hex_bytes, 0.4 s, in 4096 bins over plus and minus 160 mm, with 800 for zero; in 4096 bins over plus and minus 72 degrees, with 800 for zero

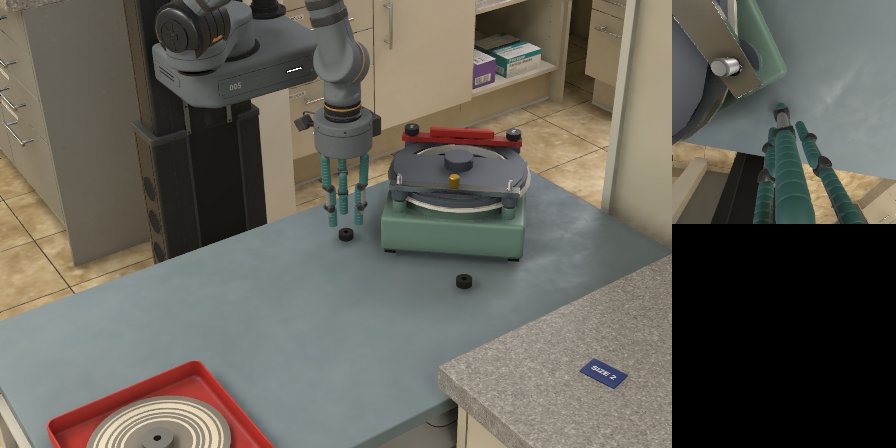R -14 939 1538, -1 100 1, 9 1 -100, 37. Base. Camera 993, -2 53 85, 100 3 0

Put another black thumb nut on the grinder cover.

7FB8068487FA7F97D0B51800800800
